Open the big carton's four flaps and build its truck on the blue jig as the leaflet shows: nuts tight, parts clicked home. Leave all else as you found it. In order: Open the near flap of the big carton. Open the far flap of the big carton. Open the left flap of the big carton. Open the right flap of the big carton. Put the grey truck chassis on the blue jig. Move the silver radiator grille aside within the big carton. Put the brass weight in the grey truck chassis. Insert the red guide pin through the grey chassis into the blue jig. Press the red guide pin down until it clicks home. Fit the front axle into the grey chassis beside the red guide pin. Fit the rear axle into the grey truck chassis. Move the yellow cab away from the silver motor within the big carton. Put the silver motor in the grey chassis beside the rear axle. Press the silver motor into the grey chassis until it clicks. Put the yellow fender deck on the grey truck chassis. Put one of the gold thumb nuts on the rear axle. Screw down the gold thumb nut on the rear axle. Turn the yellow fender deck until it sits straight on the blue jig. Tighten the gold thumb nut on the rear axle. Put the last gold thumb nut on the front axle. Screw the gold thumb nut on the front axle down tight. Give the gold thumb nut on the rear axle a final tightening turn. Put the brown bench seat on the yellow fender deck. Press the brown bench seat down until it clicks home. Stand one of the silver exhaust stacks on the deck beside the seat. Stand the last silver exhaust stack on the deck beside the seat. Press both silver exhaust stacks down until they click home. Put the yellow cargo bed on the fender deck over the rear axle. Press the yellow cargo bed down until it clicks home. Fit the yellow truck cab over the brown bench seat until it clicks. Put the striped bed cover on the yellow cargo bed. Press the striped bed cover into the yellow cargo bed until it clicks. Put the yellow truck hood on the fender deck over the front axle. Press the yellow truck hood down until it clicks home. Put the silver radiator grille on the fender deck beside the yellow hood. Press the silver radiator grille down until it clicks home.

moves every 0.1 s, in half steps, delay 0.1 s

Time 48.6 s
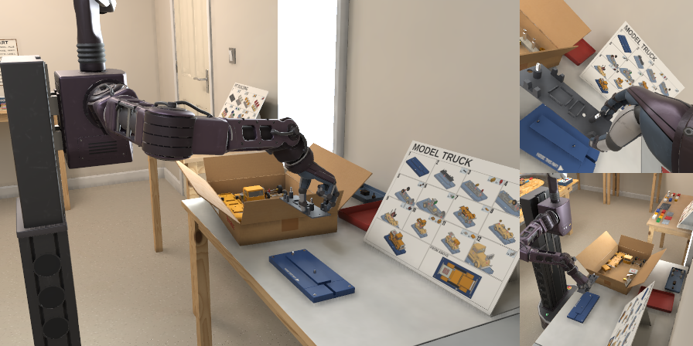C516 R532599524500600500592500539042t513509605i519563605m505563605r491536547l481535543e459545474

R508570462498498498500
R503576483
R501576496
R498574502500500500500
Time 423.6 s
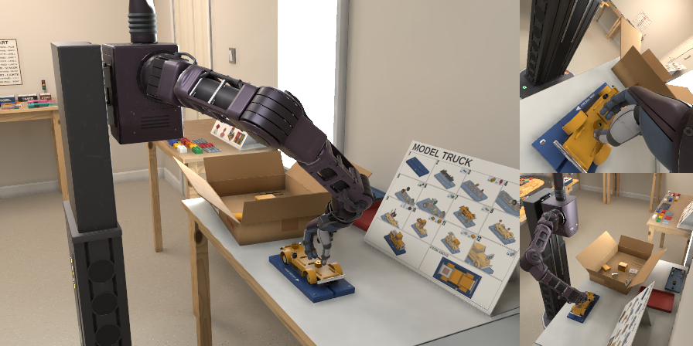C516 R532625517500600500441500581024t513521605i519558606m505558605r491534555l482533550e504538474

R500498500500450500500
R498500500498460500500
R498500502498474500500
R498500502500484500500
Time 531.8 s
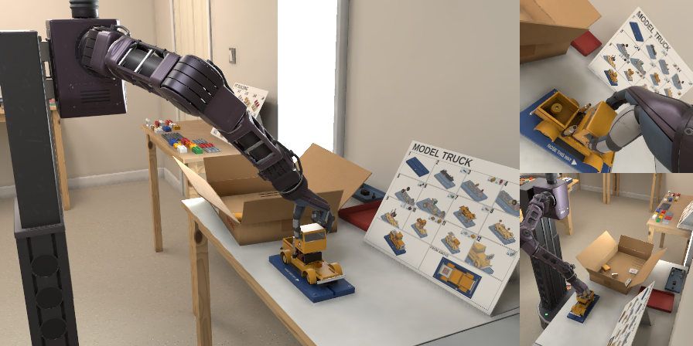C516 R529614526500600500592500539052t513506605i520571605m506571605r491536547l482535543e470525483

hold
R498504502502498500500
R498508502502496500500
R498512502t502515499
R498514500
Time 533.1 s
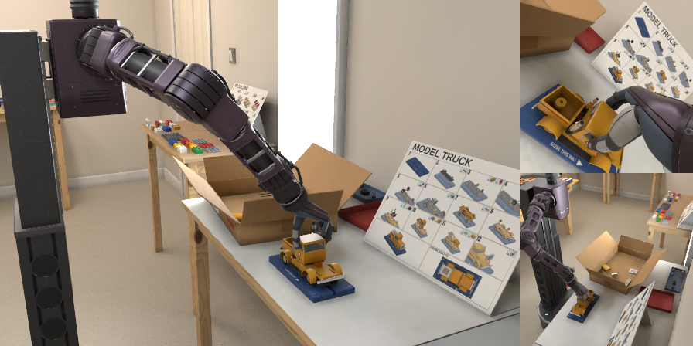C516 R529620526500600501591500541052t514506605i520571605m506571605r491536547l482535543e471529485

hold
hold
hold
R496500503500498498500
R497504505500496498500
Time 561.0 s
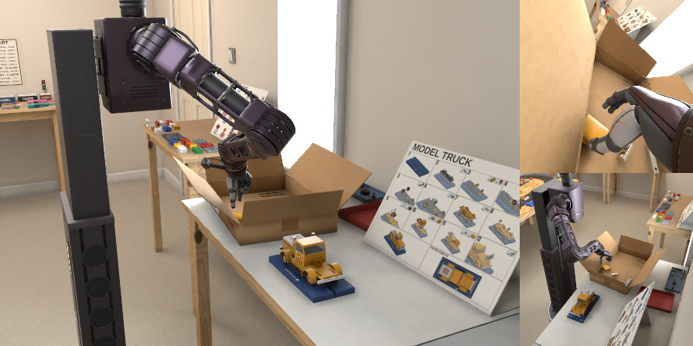C516 R483624611499600496514504599054t513506604i520573605m505573605r492534555l482533550e506557532

R494534503
R496548501
R498548500
R500536500
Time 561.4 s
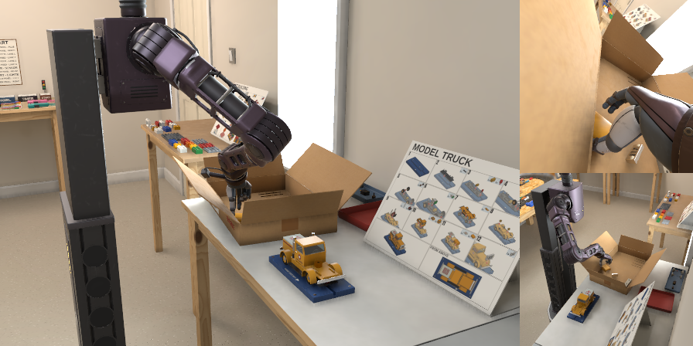C516 R482632611499600496513504599054t513506604i520573605m505573605r492534555l482533550e504560533

R500518502
R498506502
hold
hold
hold
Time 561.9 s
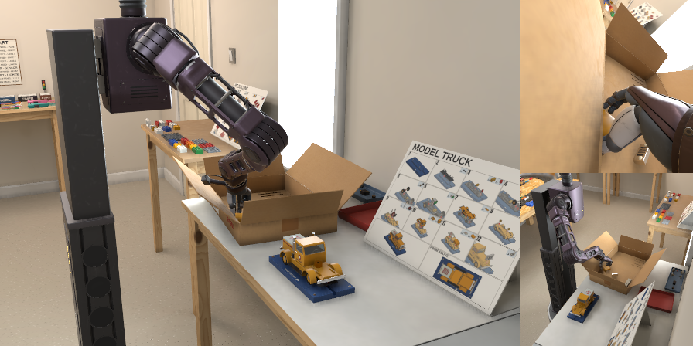C516 R482636611499600496513504599054t513506604i520573605m505573605r492534555l482533550e502562533

Rt500506500i500495500m500495500
hold
Ri500495500m500495500
Rt500505500i500495500m500495500
Rt500504500i500495500m500495500
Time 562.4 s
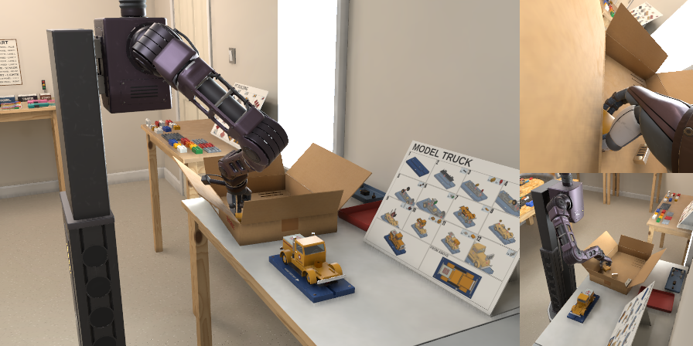C516 R482636611499600496513504599044t513511604i520568605m505568605r492534555l482533550e502562533

Rt500504500i500495500m500495500
Rt500503500i499499500m500499500
Rt500509499i499497499m500498499r500500498l500500499
Rt501515498i499495499m500495499l500500498
Rt501516497i499493499m500494498r500500497l501500498
Rt501516497i499491499m500492498l501500498
Rr500500498l501500498
Rr500500498l500500498
Rr500500498l500500498
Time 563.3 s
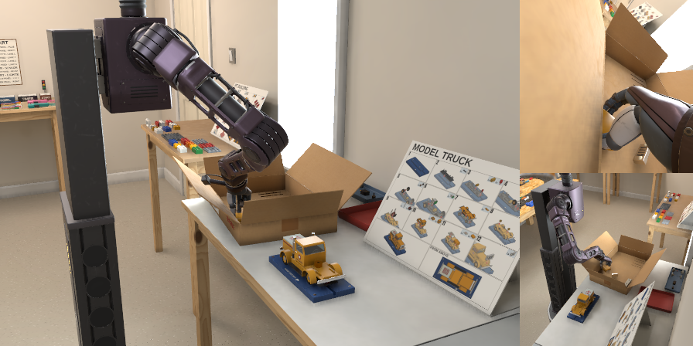C516 R482636611499600496513504599039t513514604i520565605m506565605r492533552l483533547e502562533

hold
R498494500m499492498r500500498l500500498
R500470500
R502442498e521468492
R504424489500496500500r500501498l500501499e529452483
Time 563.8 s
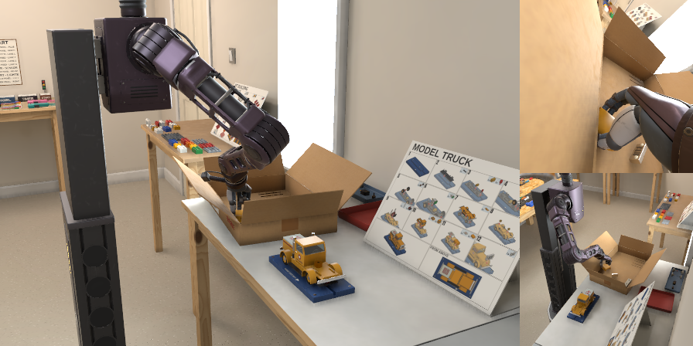C516 R482632611499600496513504599039t513513604i520565605m505565605r492533549l482533544e503561533

R508418474500490500500e531438470
R512424455500482500500e528426452
R519432436498474500500e521414437
R525442421498470500500e514400429
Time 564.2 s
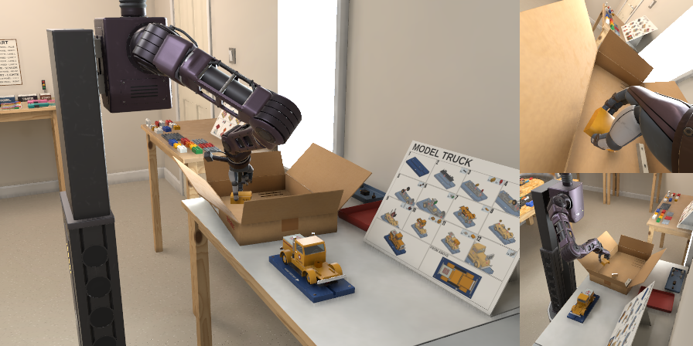C516 R485615604500600496504504600039t513513604i520565605m505565605r492534548l482534544e509549527

R527448414498466500500r499501499l500501499e504394428
R529450410498464500500e491392428
R527452414500466502500e477404429
R524458427500472502500e468428435
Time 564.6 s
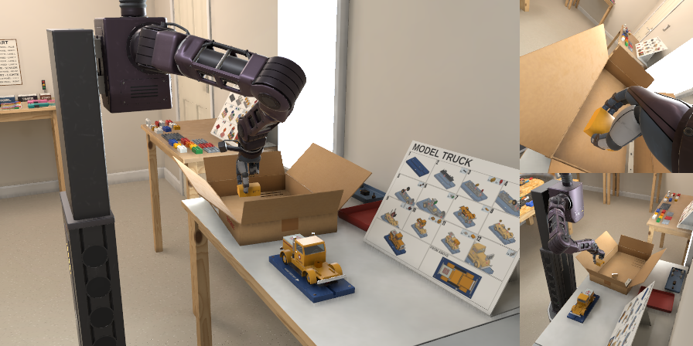C516 R491605586502600496480505598039t513513604i520565605m505565605r491535547l482535543e509528512

R519468444500478500500e466456447
R511482468498486500500e479480471
R504494489
hold
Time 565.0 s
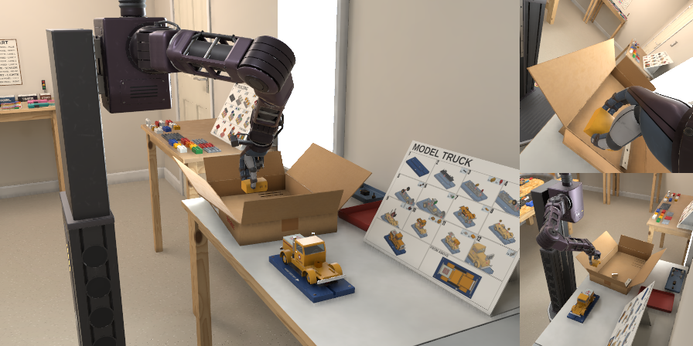C516 R494599576502600496467504594039t513513604i520565605m505565605r491535547l482535543e503518501

hold
hold
hold
B501499500
B505492500
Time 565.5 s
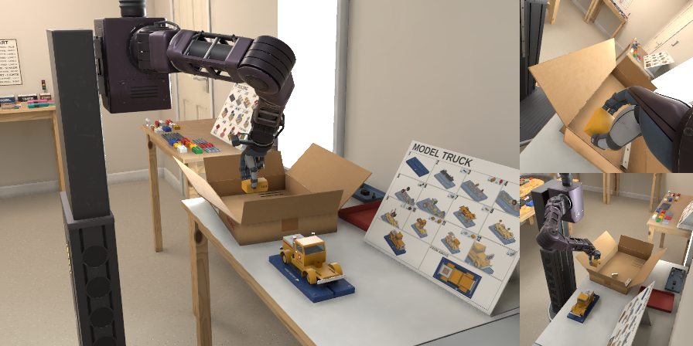C516 R494599575501600496467504594039t513513604i520565605m505565605r491535547l482535543e503518501

B513480500
B521467500
B525460500
B525461500
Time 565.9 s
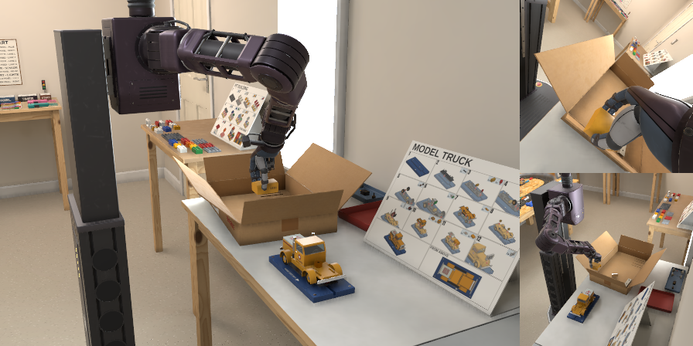C516 R503599569502600495467505594039t513513604i520565605m505565605r491535547l482535543e511518496

B521467500
B513479500
hold
hold
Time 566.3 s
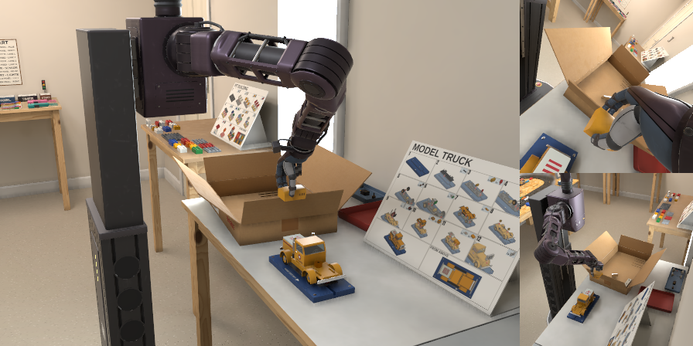C516 R517599560501600496467504594039t513513604i520565605m505565605r491535547l482535543e525518486

Rt500515497i500492499r500501500
hold
hold
hold
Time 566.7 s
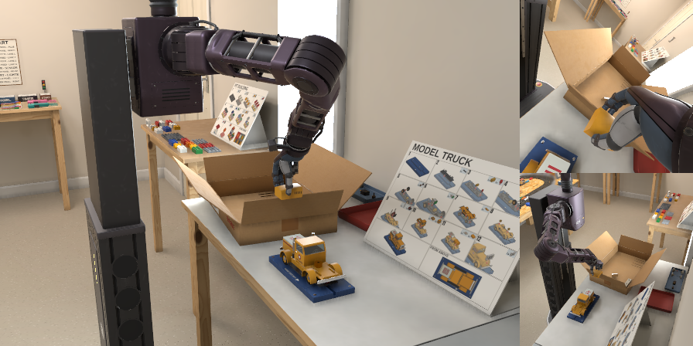C516 R515599561502600496467505594039t512513604i520565605m505565605r491536547l482535543e525518486

hold
hold
hold
hold
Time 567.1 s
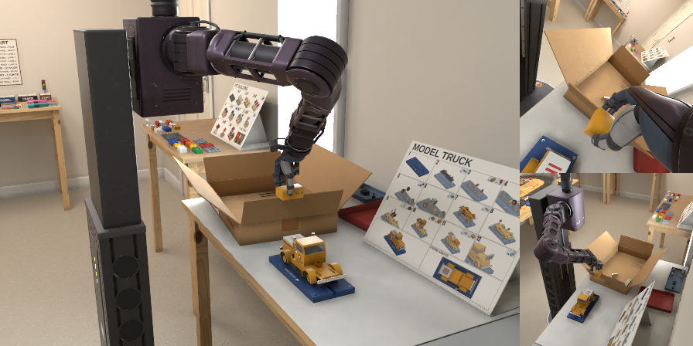C516 R516599561502600496467505594039t512513604i520565605m505565605r491536547l482535543e525518486

R511506472500484500500e482502481
R522512441500468500500e465508465
R530516418500454500500e456514457
R534518405500448500500e461510464
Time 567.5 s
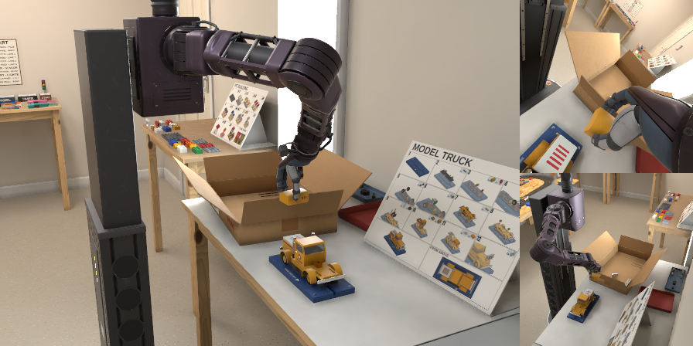C516 R519601553502600496454505589039t512513604i520565605m505565605r491536547l482535543e522519483

R537518398500444500500
R539518400500442500500
R539520400500442500500
R539520400498442500500
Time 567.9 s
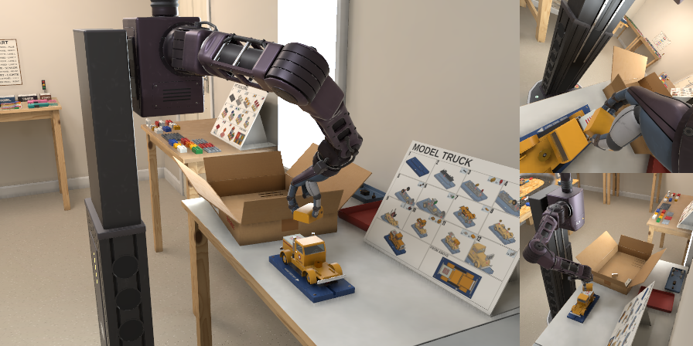C516 R527604532503600498423504564039t512513604i520565605m505565605r491536547l482535543e516520477

R538520404498442498500
R534520415498442498500
R520520444498440498500t502516498
R511520472496438499500e532504529
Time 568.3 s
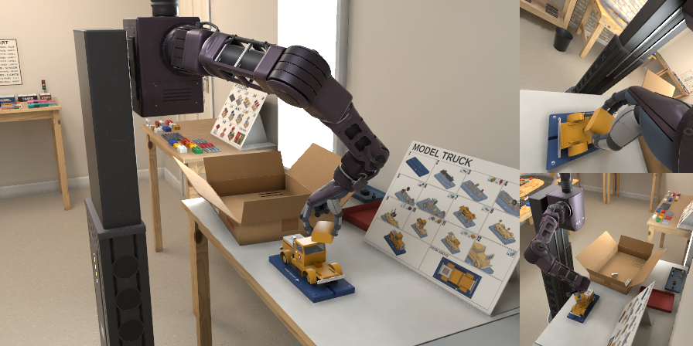C516 R534609513504600500404503528039t512513604i520565605m505565605r491536547l482535543e516521478

R505518491496438499500e534504533
R504516499498438498500
R500518502498442500500
R498520500498446500500
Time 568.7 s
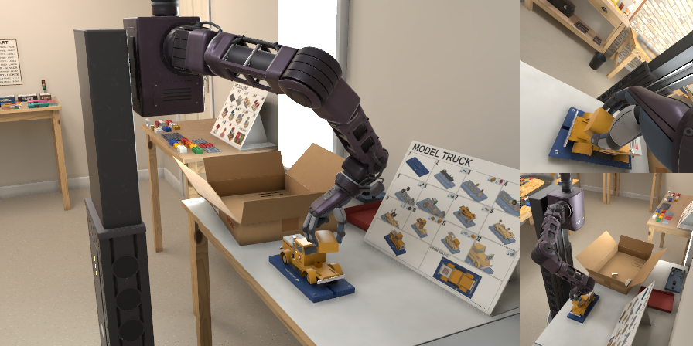C516 R535613511504600501401504484039t512513605i520565605m505565605r491536547l482535543e522522483

R498528502500460500500
R497536505500478498500
R497540507500490498500
R497536507
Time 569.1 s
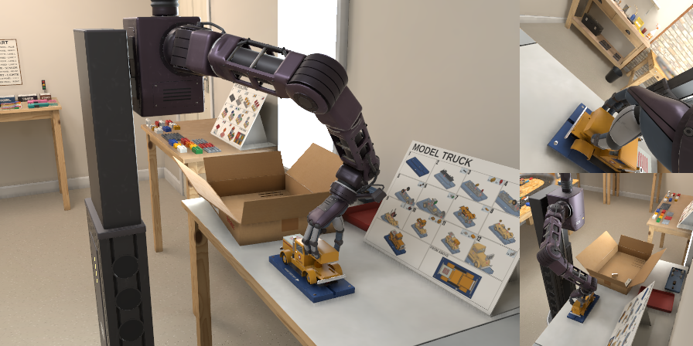C516 R535619511504600502408504461039t512513605i520565605m505565605r491536547l482535543e526526488

R497522507500500500500
R496508503
hold
hold
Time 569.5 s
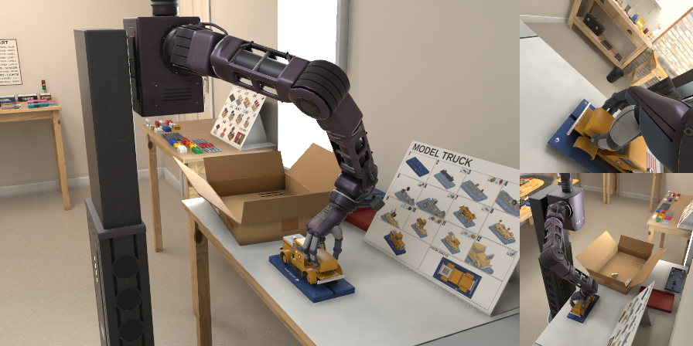C516 R535623512503600502408504460039t512513605i520565605m505565605r491536547l482535543e527529491

hold
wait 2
R498504502498500498500
R498508502
R498510502498500498500
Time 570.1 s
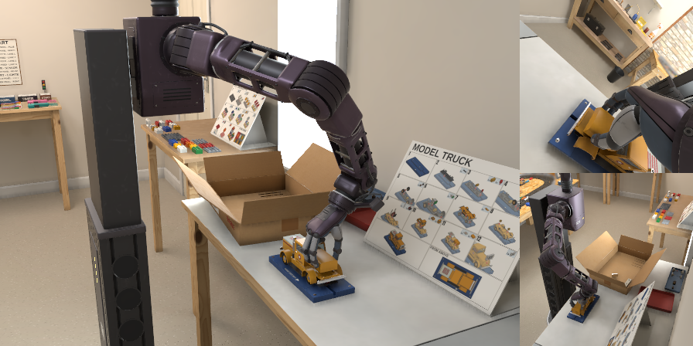C516 R535624512504600501408504460039t512513605i520565605m505565605r491536547l482535543e527529491

R498510502
hold
R498504502
hold
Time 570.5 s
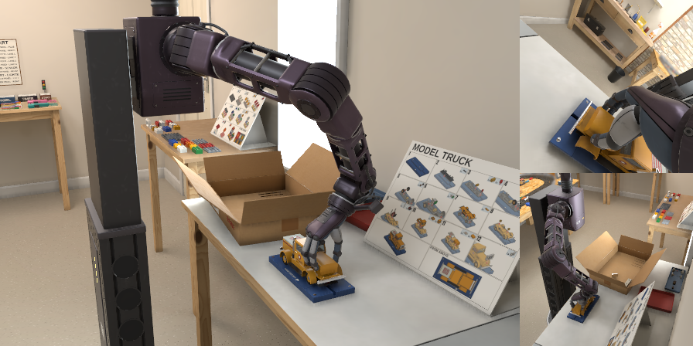C516 R535625512505600500408504460039t513513605i520565605m505565605r491536547l482535543e527530492

hold
R498500502
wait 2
Rt501508499i500496500m500496500
Rt499500500i500499500m500499500
R498498502t500498500i500502500m500502500
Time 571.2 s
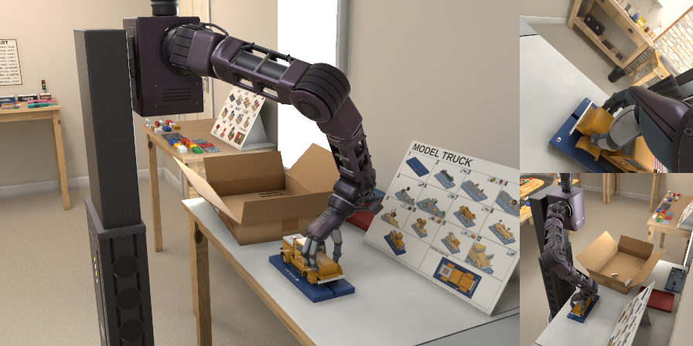C516 R535626512505600500408504460040t513513605i520565605m505565605r491536547l482535543e527530492

Rt500496500i500504500m500504500
Rt500494500i500506500m500506500r500500501l500500501
Rt500495500r500497503l501498503
Rt500498500r500498505l500499503
Rr500499503l501498504
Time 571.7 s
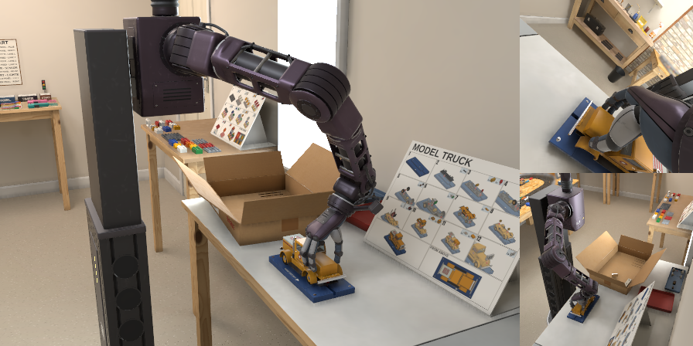C516 R535626512505600500408504460051t512507605i520571605m505571605r491535548l482535544e527530492

Rr500500502l500499504
Rr500500502
Rl500500502
Rr500500502
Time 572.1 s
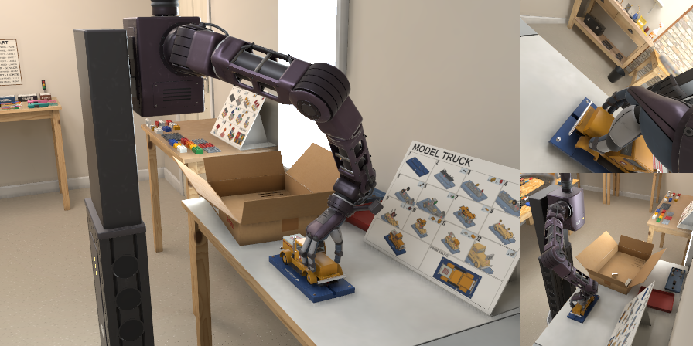C516 R535626512505600500408504460052t512507605i520572605m505572605r492534552l482533549e527530492

R498494500r500500502l501500501
R498482500
R498474500r500500502
R498474500
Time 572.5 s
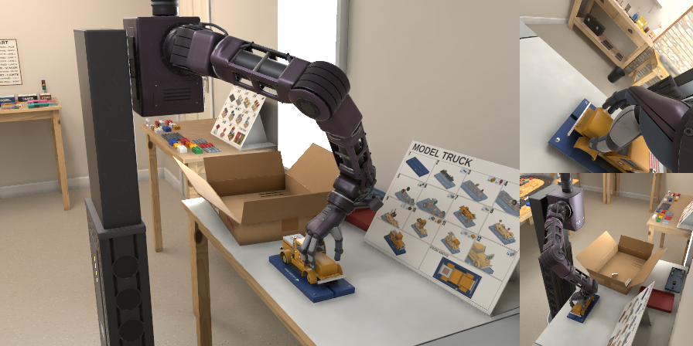C516 R534624512505600500408504460052t512507605i520572605m505572605r492534554l482533550e527529491

R500480502
hold
R500496502
hold
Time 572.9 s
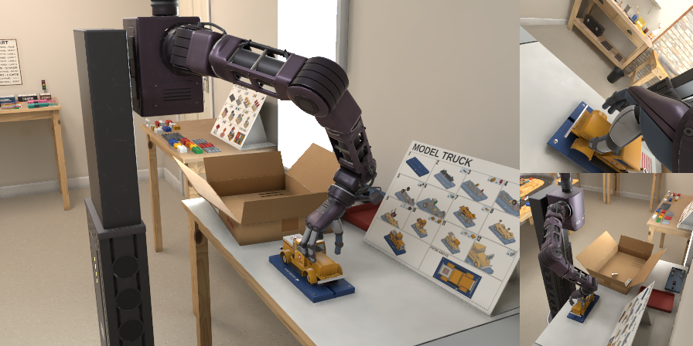C516 R535620512505600500408504460052t512507605i520572605m505572605r492534556l482533550e526527489

R498498502
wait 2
R497500509499500504500t500505500i499494500m500494500
R495502515499500508500t500511500i499488500m500488500
Rt500511500i500488500m500488500
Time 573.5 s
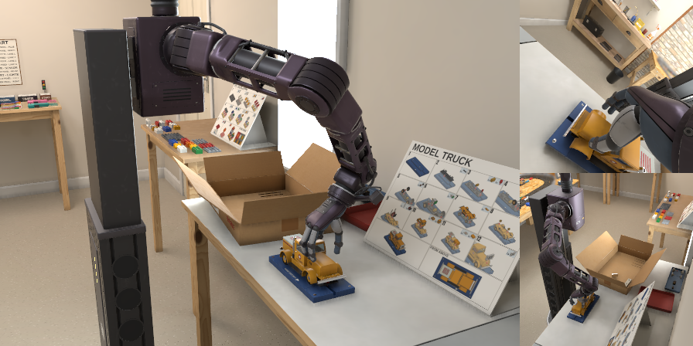C516 R534620513503600500408502460048t513509605i520569606m505569605r492534556l482533550e527527490

R497500507501500504500t500511500i500488500m500488500
Rt500511500i500494500m500490500
Rt500509500i500494500m500495500
Rt500505500i500495500m500496500
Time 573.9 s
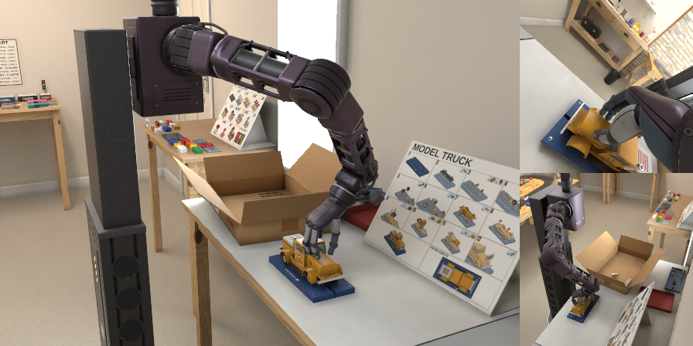C516 R534621514500600500408500460020t513522605i520556606m505555605r492534556l482533550e528528491

Rt500501500i500498500
Rt501507498i499495499m500494499r500500499
Rt500501500i500499500m500499500r500501500
Ri500499500r500501500
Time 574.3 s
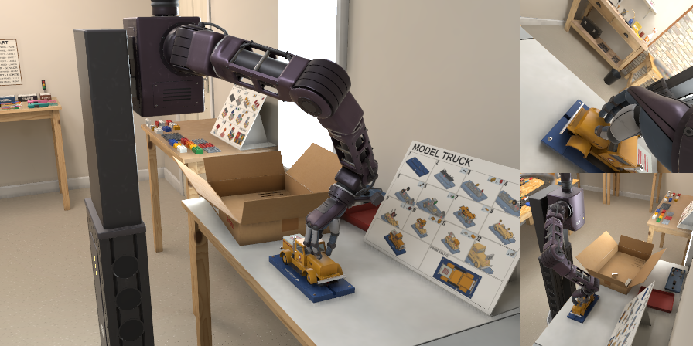C516 R534621514500600500408500460010t513528604i519551605m505550605r492534555l482533550e527528491

R498502500
R498506502498498500500e505498507
R498508502e508500511
R500508502r500499500
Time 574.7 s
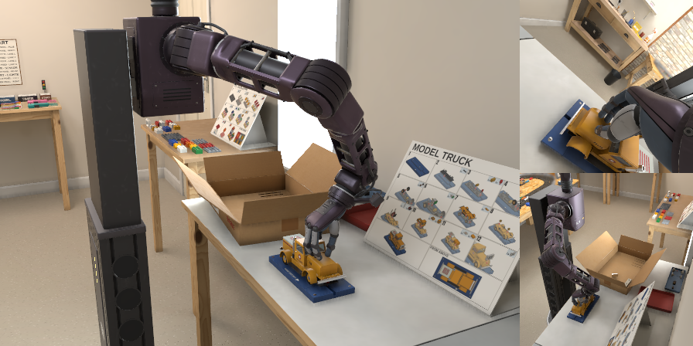C516 R534622514500600500409500459012t513527605i520551605m505552605r492534555l482533550e528528492

R500506502
R500508500
R500512500
R500514500
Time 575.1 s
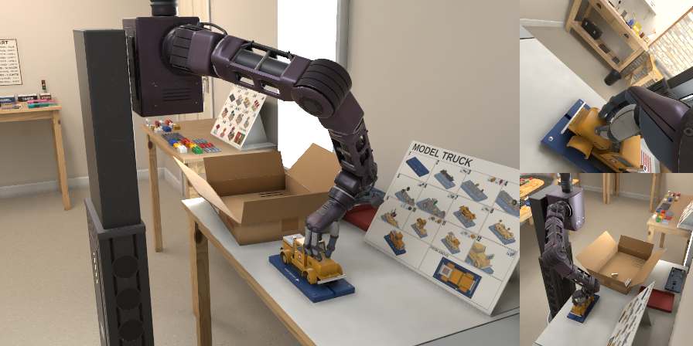C516 R534622514500600500409500459012t513527605i520551605m505551605r492533555l482533550e529528493

R500516500t500501499
R502518500
R502520500
Rm501501501
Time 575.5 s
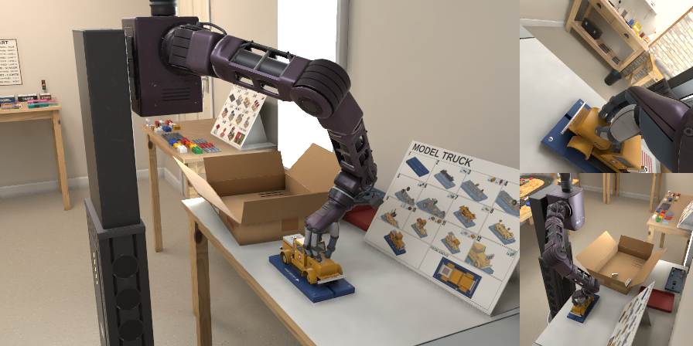C516 R534622514500600499409500459012t513526604i520551605m505551604r492533555l482533550e529529493

Rt500503499i500499499m500500501
Rt501509498i500496499m500497499r500501498l500500499
R502514502t501515496i499493498m500495498r500500497l500500498
R500502502500502500500t502522492i498489497m500491497
R500494502r500500498l501500498
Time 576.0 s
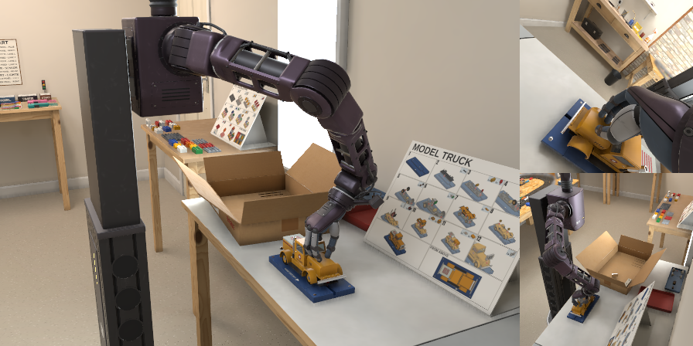C516 R534622514500600499409500459007t513530603i520551605m505548603r492534553l482533548e529529493

R501490504t499491503i500502501m500505503r500500502l500500502
R499488504r500500502l500500502
Ri501505501
Rr500500501
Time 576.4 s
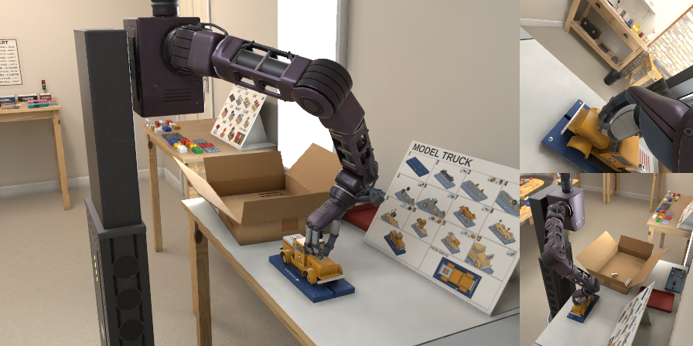C516 R534621514500600500408500460007t513530604i519550605m505550605r492534554l482533549e528528492

R498498500m500501500
hold
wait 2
Rt500499500i500502501
Rt500491502i500511503m499494495
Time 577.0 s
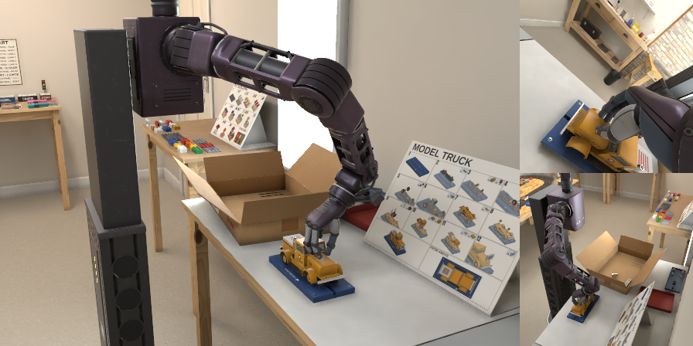C516 R534621514500600499408500460012t512527605i520551605m505552605r492534555l482533550e528528492

Rt500478502i498524502m499485479
Rt500468500i494531499m500485466
Rt501470497i495527496m501491467
Ri495516496m501499477
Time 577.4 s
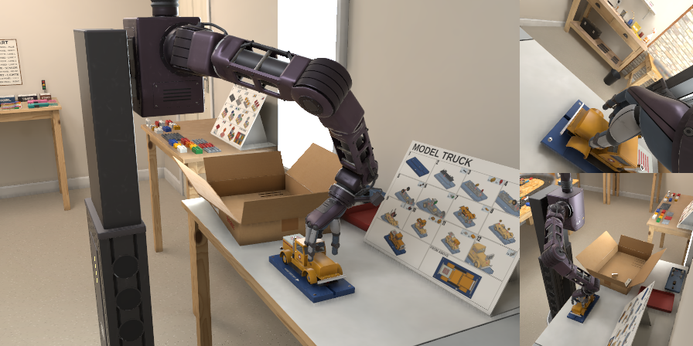C516 R534621514500600499408500460041t512503606i517578607m504536579r492534555l482533550e528528492

Rt500491498
Rm500501495
hold
R497484509502506500500t500515501i499488501
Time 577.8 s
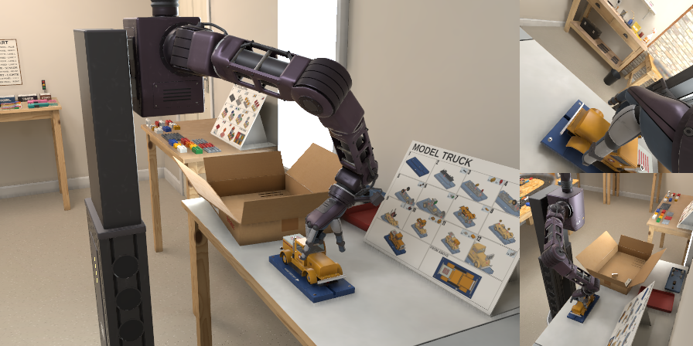C516 R534621514500600499408499460060t513490603i513589604m505537563r492534555l482533550e528528492

R493458519500514500500i499488501
R489446539500528498500i500487501
R483454562500546500500t500503500i500496500
R479466577500558500500t500514500i501484500m500500498r500501499l500500499
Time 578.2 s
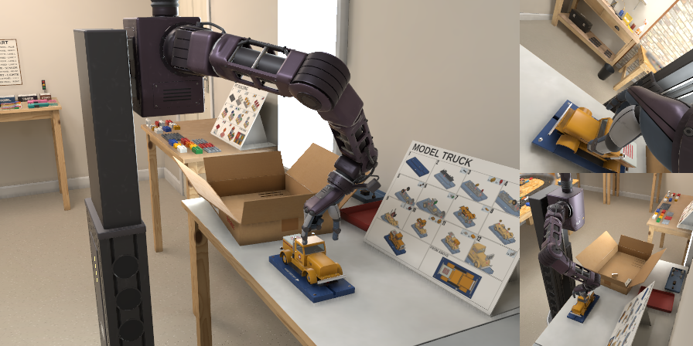C516 R532613519501600500403501474039t513505605i513576605m505537562r492534555l482533550e527525489

R480470583500562500500t500501500i500499500m500499500r500500501l500500501e502494502
R480472581500564500500t500499500i500501500m500500501e502488500
R478472581502564502500m500500501r500500501l500500501
R478472583502564500500
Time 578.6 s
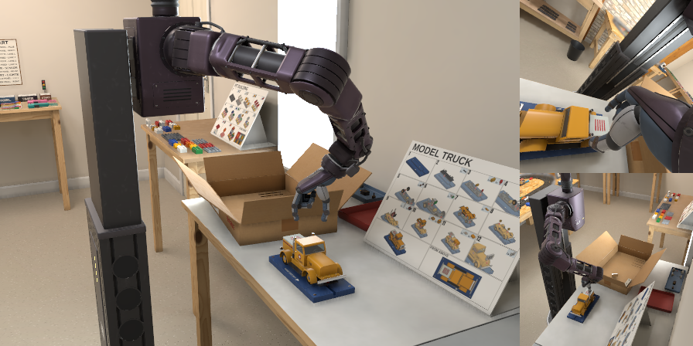C516 R528607536500600499402501518035t513507605i513572606m505536562r492534556l482533550e527523489

R478472583502564500500
R478472583502564500500
R478474583502564500500
R478478583502564500500e508492509
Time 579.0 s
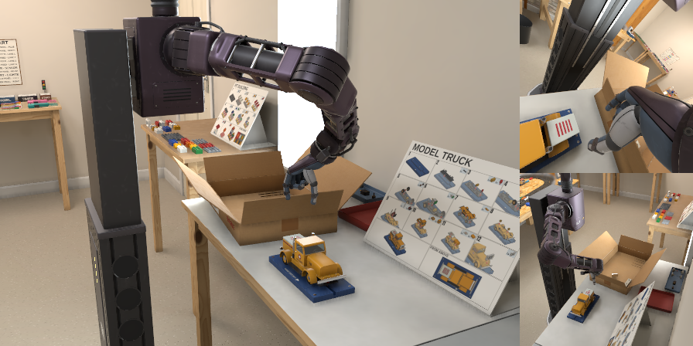C516 R524601552501600499419501559038t513505605i513573606m505537562r492534556l482533550e527522489

R478484583502564500500
R478492583502562500500
R478498581502562500500e517516529
R475504579502560500500e508548525
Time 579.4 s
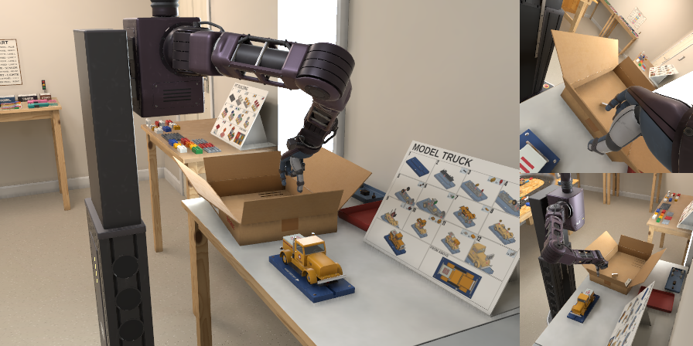C516 R520598569501600499453501588038t513505605i513573606m505537562r492534556l482533550e530521492

R476512581502560500500e503576528
R476520583502564500500
R478528585502564498500
R478534585504564497500
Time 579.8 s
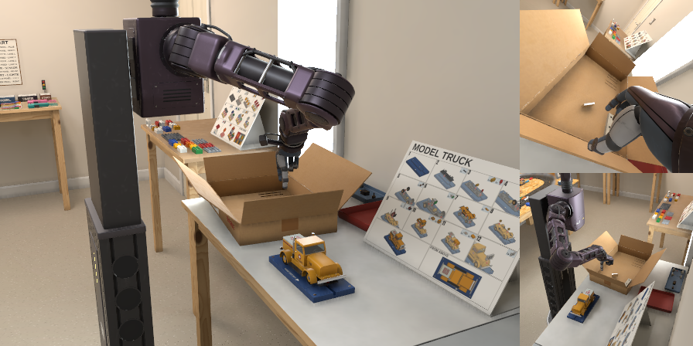C516 R515601585499600498495502600038t513505605i513573606m505537562r492534556l482533550e531534499

R480538585504566497500
R480542581502564498500
R479550579502560498500
R481562564502548498500
